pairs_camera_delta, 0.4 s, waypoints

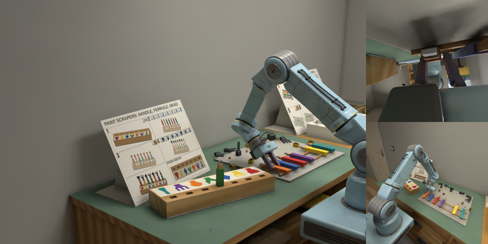R 337 168 1870, 51 81 -29, 69 -18 70, 30. Base. Camera 1526, 0 -97 -26

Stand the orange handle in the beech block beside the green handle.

position x=+3 y=+5 z=-1 rotation rx=+0.1 ry=+0.0 rz=+0.0
